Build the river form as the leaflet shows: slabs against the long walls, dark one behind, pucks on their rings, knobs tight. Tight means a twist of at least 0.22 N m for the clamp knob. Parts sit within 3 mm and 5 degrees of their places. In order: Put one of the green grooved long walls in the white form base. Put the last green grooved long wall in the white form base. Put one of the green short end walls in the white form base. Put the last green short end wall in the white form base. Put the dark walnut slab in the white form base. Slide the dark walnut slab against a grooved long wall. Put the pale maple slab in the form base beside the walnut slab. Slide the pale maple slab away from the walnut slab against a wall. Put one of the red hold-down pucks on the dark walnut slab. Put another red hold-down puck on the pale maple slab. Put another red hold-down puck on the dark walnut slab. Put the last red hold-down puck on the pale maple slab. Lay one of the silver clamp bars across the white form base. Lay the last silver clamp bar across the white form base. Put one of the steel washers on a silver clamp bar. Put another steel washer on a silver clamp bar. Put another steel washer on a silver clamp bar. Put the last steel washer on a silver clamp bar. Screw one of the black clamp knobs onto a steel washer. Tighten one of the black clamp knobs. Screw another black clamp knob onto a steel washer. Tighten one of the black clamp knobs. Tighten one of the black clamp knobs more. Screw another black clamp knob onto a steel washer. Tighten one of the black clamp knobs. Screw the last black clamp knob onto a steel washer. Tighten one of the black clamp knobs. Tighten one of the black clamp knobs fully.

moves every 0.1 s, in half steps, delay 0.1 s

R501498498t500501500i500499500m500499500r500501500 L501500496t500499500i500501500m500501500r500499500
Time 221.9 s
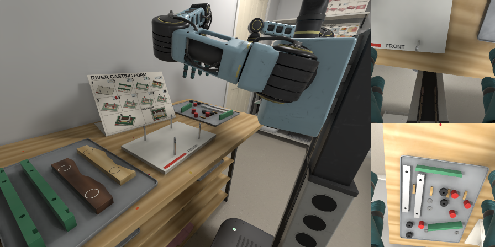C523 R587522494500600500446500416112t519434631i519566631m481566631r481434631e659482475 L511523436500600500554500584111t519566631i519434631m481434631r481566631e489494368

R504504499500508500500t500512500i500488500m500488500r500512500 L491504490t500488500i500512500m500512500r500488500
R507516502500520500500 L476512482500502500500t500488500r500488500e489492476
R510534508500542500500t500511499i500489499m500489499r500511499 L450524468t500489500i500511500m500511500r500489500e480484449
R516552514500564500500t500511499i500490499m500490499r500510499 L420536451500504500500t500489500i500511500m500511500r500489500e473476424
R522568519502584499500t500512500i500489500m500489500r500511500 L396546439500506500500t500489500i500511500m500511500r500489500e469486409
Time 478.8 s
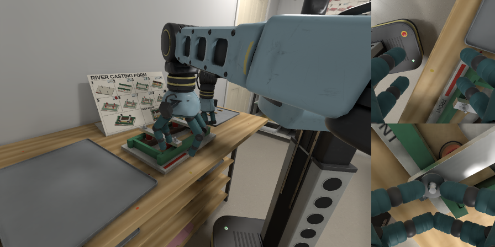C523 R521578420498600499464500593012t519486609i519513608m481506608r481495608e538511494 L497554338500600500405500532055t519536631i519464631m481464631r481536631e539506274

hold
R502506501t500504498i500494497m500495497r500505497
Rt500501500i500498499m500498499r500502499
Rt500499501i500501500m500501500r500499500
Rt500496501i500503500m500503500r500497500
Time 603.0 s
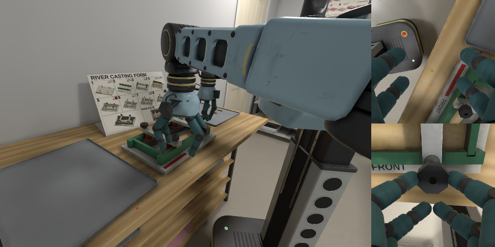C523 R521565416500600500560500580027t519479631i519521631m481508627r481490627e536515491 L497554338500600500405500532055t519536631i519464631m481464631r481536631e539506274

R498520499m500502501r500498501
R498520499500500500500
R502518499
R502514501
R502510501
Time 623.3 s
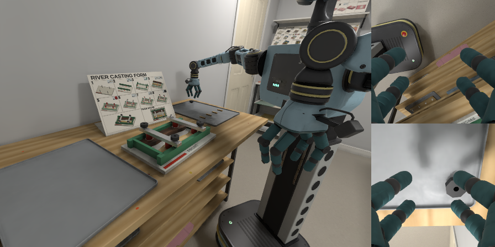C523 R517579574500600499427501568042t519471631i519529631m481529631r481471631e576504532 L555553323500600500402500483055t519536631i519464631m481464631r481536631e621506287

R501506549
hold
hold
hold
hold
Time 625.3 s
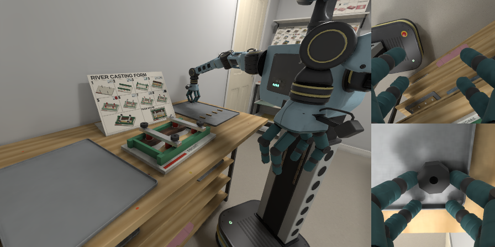C523 R517591582500600500426500567029t519479631i519523631m481521630r481480631e567509530 L555554323500600500402500483055t519536631i519464631m481464631r481536631e621506287

R502490499t500524488i500461479m500465480r500535479
R502480499t500522490i500465482m500474486r500526485
R502462499t500517493i500471486m500489494r500511494
R504446499t500513495i500474489m500493497r500506497
R504440499t500511496i500477491m500496498r500504498
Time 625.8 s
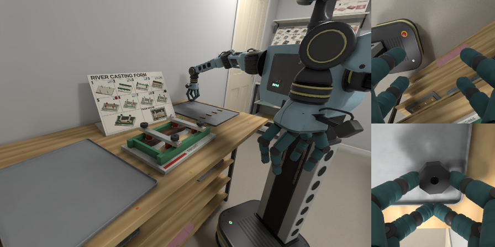C523 R517586582500600500426500567025t519480629i519522631m481506625r481495625e569508531 L555554323500600500402500483055t519536631i519464631m481464631r481536631e621506287

R502444499t500510497i500479492m500497499r500503499
R502462499i500480493m500498499r500502499
hold
Rt500510497i500481493m500498499r500502499
R504496499m500499499
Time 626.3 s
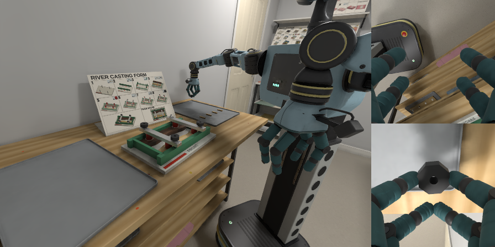C523 R516579582500600500426500567026t519480630i519522631m481507626r481494626e571506531 L555554323500600500402500483055t519536631i519464631m481464631r481536631e621506287

R504496499
Ri500482494m500499500r500501500
R502496491500492500500
R498494478500480500500i500481493m500498499r500502499
R493492452500458500500
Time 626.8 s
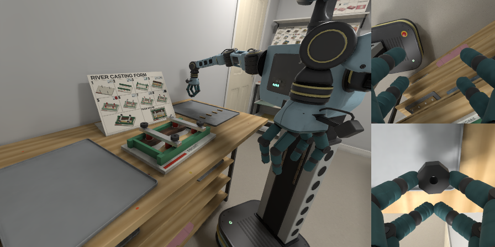C523 R516579581500600500424500565026t519480630i519522631m481508626r481494626e572506531 L555553323500600500402500483055t519536631i519464631m481464631r481536631e621506287

R486488425500434500500
R482482403501416502500i500482494m500499500r500501500
R478480390500404500500e542490503
R479480384498398501500e534490501
R476480380498394501500e527496501
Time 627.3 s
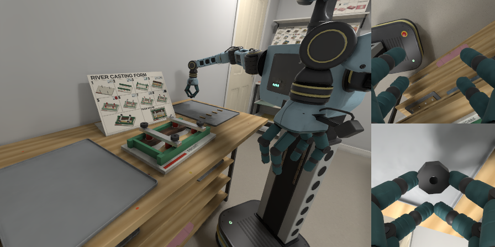C523 R513576563500600501401500517026t519480630i519522631m481508626r481493626e580502532 L555553323500600500402500483055t519536631i519464631m481464631r481536631e621506287

R478480380498394501500
R478478380498394501500t500509498i500483494
R478480380498394499500
R478480382498394499500
R478480380498394499500i500484495m500500499r500499500
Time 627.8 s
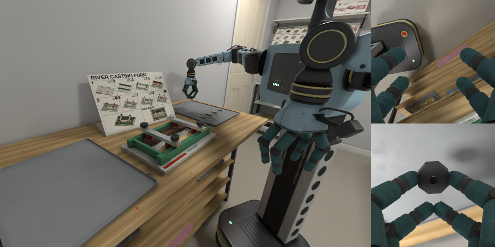C523 R508573540500600501415500447026t519479630i519522630m481508626r481493626e582501532 L555554323500600500402500483055t519536631i519464631m481464631r481536631e621506287

R476480380498394501500t500508497i500486495m500501500
R478480380498394501500t500507498m500502501r500498501
R478480382498394501500i500487496e466514499
R478480382500394500500t500509498i500485495m500499500r500501500
R476482382500396500500t500510497i500484495m500498499r500502499
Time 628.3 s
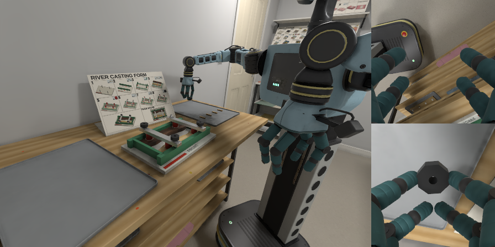C523 R503569517500600500472500404027t519479630i519521630m481509627r481492627e577502532 L555554323500600500402500483055t519536631i519464631m481464631r481536631e621506287

R476482382500396500500
R478482382498396499500t500509497i500485495m500500499r500500499
R478480382498396499500t500508497i500486495m500501500r500499500
R479480384498396501500
R479480384500396500500
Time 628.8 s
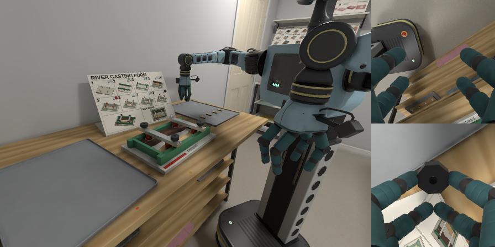C523 R498565494500600500542500409026t519479630i519521630m481509626r481492626e565505530 L555554323500600500402500483055t519536631i519464631m481464631r481536631e621506287

R479480384500396500500t499511497i501482494m500496499r500504499
R478482382500396500500t499513496i501480492m500494498r500506497
R478484382498394501500i501479492
R476486382498394501500t500514496i501478492m500494498r500506498
R479490384498396501500i500479492m500495498r500505498
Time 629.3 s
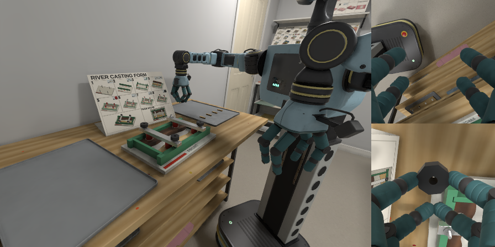C523 R493562470500600501592500460026t518479630i519521630m481507626r481494626e548510523 L555554323500600500402500483055t519536631i519464631m481464631r481536631e621506287

R478492382498396501500t500513497i500480493m500497499r500504499
R478496382498396501500t500511497i500482494m500498499r500502499e417516431
R477500386498398501500t500510497i500484495m500500501r500500501
R479502394499406502500t500508498i500486496m500502501r500498501
R485510413499422502500t500507499i500488497m500504502r500496502
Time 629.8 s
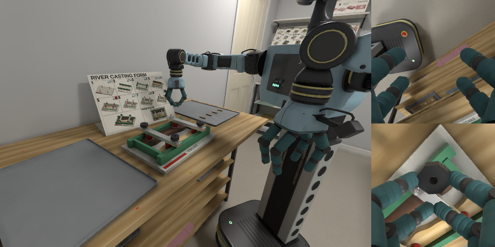C523 R488562448501600500596499529026t518479631i519522631m481508627r481493627e532514509 L555554323500600500402500483055t519536631i519464631m481464631r481536631e622506287

R490520441499446502500t500506499i500490498m500505502r500495502
R495524468499470502500t500505499i500491498m500506502r500495502
R499518488t500504499i500493498m500506501r500494501
Rt500503499i500494498m500505501r500495501
Ri500495499m500504501r500495501
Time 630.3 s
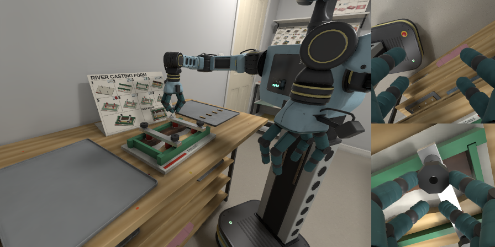C523 R486565440500600500586500551028t518479631i519522631m481515629r481486629e528515504 L555554323500600500402500483055t519536631i519464631m481464631r481536631e622506287

R502500501500500500500t500505499i500492498m500499500r500501500
Rt500508498i500487496m500494498r500506498
Rt500510497i500484495m500491497r500509497
R502506499t500509497i500485495m500494498r500506498
R500512500t500507498i500488497m500499500r500501500
R501518502t500505498i499490497m500504501r500496501
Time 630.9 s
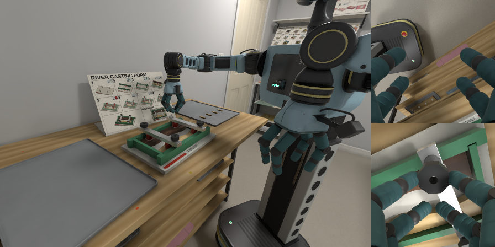C523 R486566440500600500586500551026t518479631i519522631m481509627r481492627e528516504 L555554323500600500402500483055t519536631i519464631m481464631r481536631e622506287

R501518502t500504499i499492498m500506502r500494502
R501518502t500503499i499494498m500506502r500494502
R502514501t500505499i499491498m500502501r500498501
Rt501507498i499488497m500497499r500503499
R502504499t501509498i499486496m500494498r500506498
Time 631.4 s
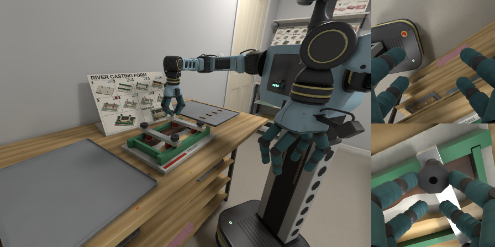C523 R486569440500600500586500551027t518479631i519522631m481515629r481486629e528517504 L555554323500600500402500483055t519536631i519464631m481464631r481536631e622506287

Ri499487496m500495498
Rt500508498i499488496m500498499r500502499
Rt500506498i499490497m500502501r500498501
Rt500505499i499492498m500505502r500495502
R502500501t500503499i499494498m500507502r500494502
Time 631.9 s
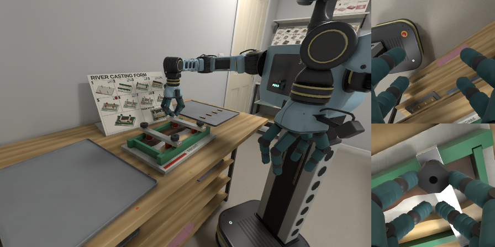C523 R486570440500600500586500551027t519479631i519522631m481510628r481490628e528517504 L555554323500600500402500483055t519536631i519464631m481464631r481536631e622506287

R502502501i499495498r500495501
R502504501i499495499
R502506499t500506498i499491497m500498499r500502499
R502506499t500509498i499486496m500492498r500507498
Rt499511496i499482494m500489496r500511496
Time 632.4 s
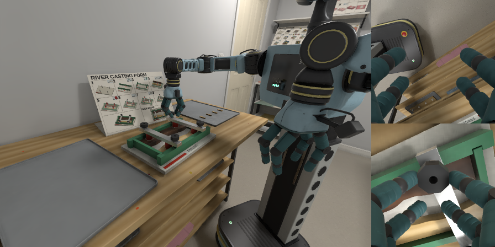C523 R486571440500600500586500551027t519479631i519522631m481516629r481486629e528517504 L555554323500600500402500483055t519536631i519464631m481464631r481536631e622506287

R499502498500524500500t499511497
R493502498500564500500t500510497i499484495m500497499r500503499
R486502495500604500500t500508498i499487496m500502501r500498501
R481502499500628500500t500506498i499489497m500504502r500495502
R480502501500640500500t500505499i499491498m500505502r500495502e493500489
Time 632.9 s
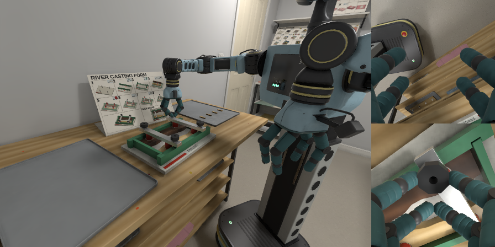C523 R484571439500600500598500519026t519479631i519522631m481509627r481492627e527518502 L555554323500600500402500483055t519536631i519464631m481464631r481536631e622506287

R479502506500642500500i499492498m500505502r500495502
R480502510500644500500i499492498m500503501r500497501
R483502513500644500500t500507499i499490498m500501500r500499500
R486502518500644500500t500507498i499490497m500499499r500501499
R489502520500644500500i499489497r500502499
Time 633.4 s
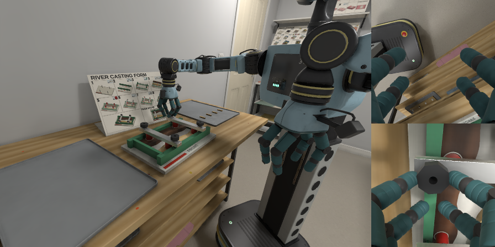C523 R480571440500600500578500438027t518479631i519522631m481513629r481487629e526518501 L555554323500600500402500483055t519536631i519464631m481464631r481536631e622506287

R494502522500644500500i499490497r500501500
R498502523500644500500i499490497r500501500e507498511
R502502524500644500500t500508498i499488497m500498500r500502500e511494516
R506502523500644500500t500509498i499488497r500502499
R510502522500644500500i499488496
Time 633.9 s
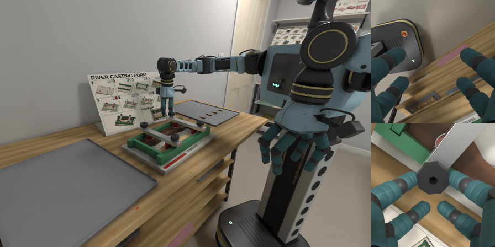C523 R479571444500600500492500400027t518479631i519522631m481512628r481489628e528518503 L555554323500600500402500483055t519536631i519464631m481464631r481536631e622506287

R516502521500644500500t500508498i499488497
R519502518500644500500t500507498i499490497m500501500r500498500
R522502513500644500500t501506498i499491497m500503500r500497501
R524502510502644499500t501505499i499492498m500504501r500496502
R524502506502644499500t500506499i499490498m500502501r500498501
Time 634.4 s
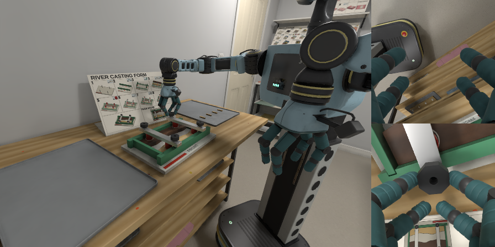C523 R482571448500600500409500459027t519479631i519522631m481512628r481489628e531518507 L555554323500600500402500483055t519536631i519464631m481464631r481536631e622506287

R525502501502644499500t500508498i499486496m500497499r500503499e506496509
R526502495500644500500i499486496m500496498r500505498
R523502492500644500500i499487496m500497499r500503499
R522502488500644500500t500507498i499488497m500500501r500499500
R519502485500644500500t500506498i499489497m500502501
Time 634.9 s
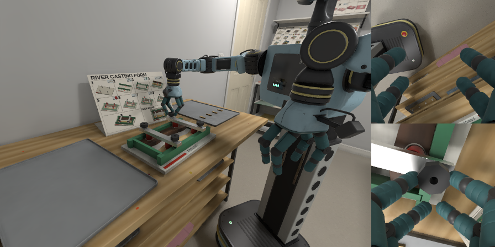C523 R486571448500600500415500553027t518479631i519522631m481510628r481491628e532518509 L555554323500600500402500483055t519536631i519464631m481464631r481536631e622506287

R516502481500644500500i499490498m500503501r500497501
R511502480500644500500t500505499i499491498r500497501
R506502478499644498500i499490497m500501500r500499500e488504485
R504502482499620498500t500503500i499495499
R503502487499578498500t500501500i500501500m500499500r500501500
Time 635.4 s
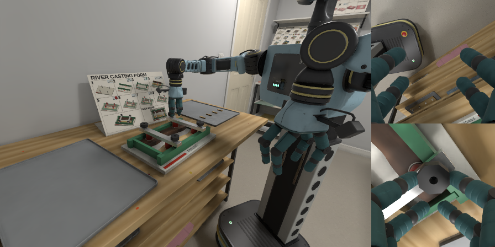C523 R488571444500600500495500600027t518479631i519522631m481513629r481488628e531519507 L555554323500600500402500483055t519536631i519464631m481464631r481536631e622506287

Rt500498500i500502500m500501500r500499500
Rt500496499i500504500m500504500r500496500
Rt500492500i500507500m500512501r500488501
Ri500507500m500513502r500487502
R502498501t500497500i500503500m500511502r500488502
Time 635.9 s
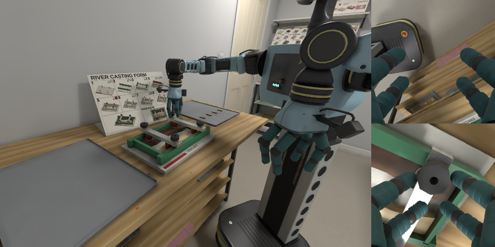C523 R488571443500600500520500598039t518473631i519528631m481519629r481482629e531519507 L555554323500600500402500483055t519536631i519464631m481464631r481536631e622506287

hold
Ri500499500m500504501r500495501
hold
hold
R498498507500456500500
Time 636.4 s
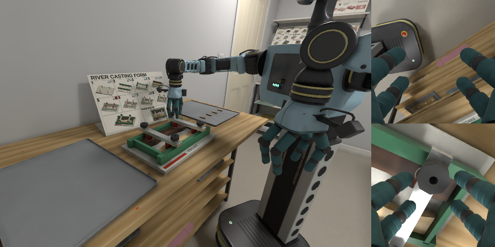C523 R488571443500600500520500598042t518472631i519530631m481528631r481472631e531519507 L555554323500600500402500483055t519536631i519464631m481464631r481536631e622506287

R495498514501412502500
R490498517501374502500
R488500516501358502500
R485498512500354500500
R485498506500352500500e494498493
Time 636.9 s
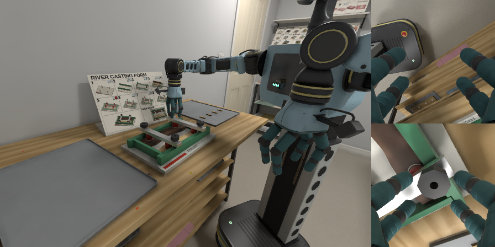C523 R486571445500600500448500585042t518472631i519530631m481528631r481471631e531519507 L555554323500600500402500483055t519536631i519464631m481464631r481536631e622506287

R485498500500352500500e491496490
R488498495500352500500e491496490
R494498491500352500500e491496490
R495498491500352500500t500504500i500495500m500495500r500505500
R498498492500352500500
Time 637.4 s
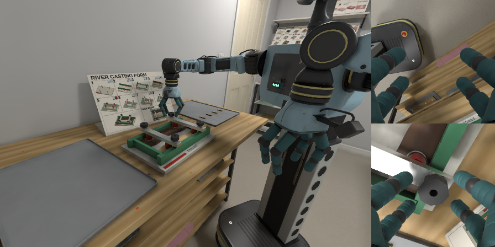C523 R483571445500600500400500501040t518472631i519529631m481528631r481472631e530518506 L555554323500600500402500483055t519536631i519464631m481464631r481536631e622506287

R501500496500352500500t500504500i500495500m500495500r500505500
R502500499500352500500i500495499m500495499r500504499
R502500501500352500500t500510497i500483495m500484495r500516495
R502498501500352500500t500503500i500494499m500494499r500505499
R502498501500352500500t500509498i500487496m500487496r500513496e497496497
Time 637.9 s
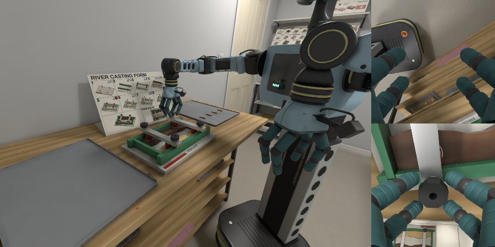C523 R483571444500600500446500416018t518481629i519516629m481515629r481485628e529518505 L555554323500600500402500483055t519536631i519464631m481464631r481536631e622506287

R502498499500352500500t500496501i500507502m500508502r500493502
R502500499500352500500t500496502i500509503m500510503r500492503
R504498501500352500500i500511503m500513503r500491503
R502498501500352500500t500498501i500505501m500506501
R502498501500352500500i500501500m500501500e498492499
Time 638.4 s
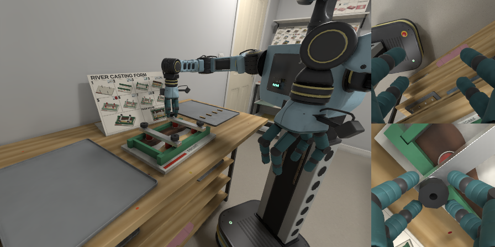C523 R483571444500600500543500410030t518478631i519524632m481524631r481478631e529518505 L555554323500600500402500483055t519536631i519464631m481464631r481536631e622506287

R502500499500352500500i500499500
R502500499500352500500
R502498499500352500500
R502498501500352500500
R502498501500352500500t500506500i500494500m500495500r500505500
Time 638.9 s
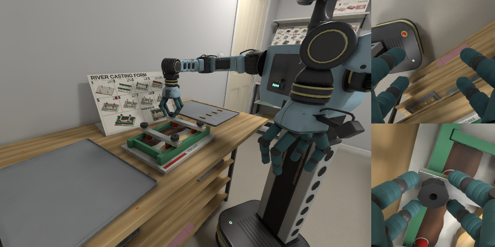C523 R483571444500600500599500489029t518478631i519523632m481523631r481478631e529517505 L555554323500600500402500483055t519536631i519464631m481464631r481536631e622506287

R502500501500354500500
R502500499500360500500t500506500i500494500m500495500r500505500
R502498499500398500500t500505500i500494500m500495500r500505500
R502498499498440501500m500495500r500505500
Rt500502499i500496498m500497499r500503499
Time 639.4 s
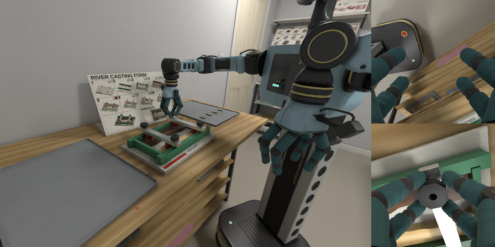C523 R483571444500600501575499566013t518486631i519515632m481516631r481485631e529517505 L555554323500600500402500483055t519536631i519464631m481464631r481536631e622506287

R502498501500500500500t500506497i500491496m500492497r500508497
R502498501500544500500t500505498i500493497m500493497r500506497e497496497
R502498501500588500500t500505498i500493497m500493497r500506497
R502498501501622502500t500506498i500493497m500491497r500508497
R502498501501638502500t500507497i500491496m500490496r500509496
